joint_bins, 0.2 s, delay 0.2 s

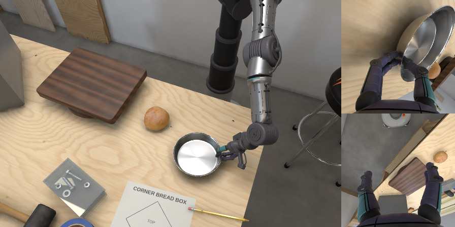R joints 147 -3 47 73 -22 -81 -44, 326 3 353, 0 0 -100, 0 100 0, 83, tips 0 -50 96, 8 49 97, -8 49 97. L joints 66 52 -20 20 81 -68 69, 309 521 31, 49 -24 -84, 76 -36 55, 0, tips 0 7 96, 8 -4 97, -8 -3 96. Torso joints 465. Camera 556 817 789, -18 -55 -82, -93 36 -4

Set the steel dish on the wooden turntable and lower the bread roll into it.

128 128 128 127 128 127 128 255 128 128 128 128 128 128 128 128 128 173 129 105 162 123 123 113 0 128 128 127 128 129 127 128 129 128 127
